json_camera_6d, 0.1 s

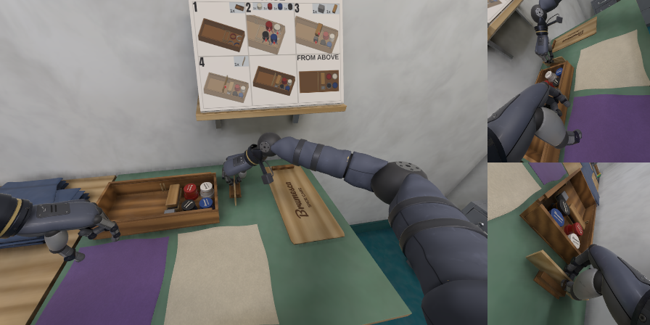R -36 71 690, -5 55 83, -99 5 -9, 0, tips 15 39 124, 22 53 126, 6 53 125, -10 40 61, -21 39 55. L -310 177 391, 0 80 60, -75 40 -53, 31, tips 15 -15 124, 15 -78 125, 6 -44 74, -9 -41 66, -21 -39 59. Base. Head -11 37. Camera 1320, 0 -80 -60
{"right": {"position": [-0.036, 0.071, 0.690], "rotation": [0.092, 0.833, -0.545, -0.994, 0.048, -0.094], "gripper": 0.000, "thumb": [0.015, 0.039, 0.124], "index": [0.022, 0.053, 0.126], "middle": [0.006, 0.053, 0.125], "ring": [-0.010, 0.040, 0.061], "little": [-0.021, 0.039, 0.055]}, "left": {"position": [-0.310, 0.177, 0.391], "rotation": [0.660, 0.450, -0.602, -0.751, 0.399, -0.526], "gripper": 0.031, "thumb": [0.015, -0.015, 0.124], "index": [0.015, -0.078, 0.125], "middle": [0.006, -0.044, 0.074], "ring": [-0.009, -0.041, 0.066], "little": [-0.021, -0.039, 0.059]}, "base": [0.000, 0.000, 0.000], "head": [-0.201, 0.642]}

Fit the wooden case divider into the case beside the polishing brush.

{"right": {"position": [-0.036, 0.070, 0.689], "rotation": [0.092, 0.834, -0.545, -0.994, 0.047, -0.095], "gripper": 0.000, "thumb": [0.018, 0.060, 0.115], "index": [0.021, 0.042, 0.121], "middle": [0.005, 0.044, 0.120], "ring": [-0.010, 0.041, 0.058], "little": [-0.021, 0.039, 0.053]}, "left": {"position": [-0.310, 0.177, 0.391], "rotation": [0.660, 0.450, -0.602, -0.751, 0.399, -0.526], "gripper": 0.032, "thumb": [0.015, -0.015, 0.124], "index": [0.015, -0.078, 0.125], "middle": [0.006, -0.044, 0.074], "ring": [-0.009, -0.041, 0.066], "little": [-0.021, -0.039, 0.059]}, "base": [0.000, 0.000, 0.000], "head": [-0.200, 0.642]}
